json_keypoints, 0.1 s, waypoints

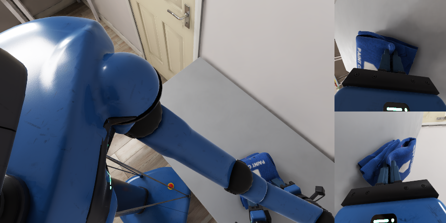R 476 155 66, -20 82 -53, -31 46 83, 8. L 583 230 67, -27 52 -81, 45 -67 -59, 10. Base. Camera 225 59 985, -19 40 -90, 97 24 -9
{"right": {"points": [500.1, 56.1, 129.8, 480.2, 148.0, 53.9, 471.4, 161.2, 77.5]}, "left": {"points": [615.8, 166.7, 164.2, 589.8, 219.6, 58.6, 576.1, 239.6, 76.3]}, "base": [0.0, 0.0, 0.000]}

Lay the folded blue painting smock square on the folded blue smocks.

{"right": {"points": [500.4, 55.4, 131.1, 481.0, 146.0, 53.7, 472.8, 158.6, 74.9]}, "left": {"points": [616.0, 167.1, 166.1, 589.8, 220.2, 61.0, 577.8, 237.9, 76.1]}}
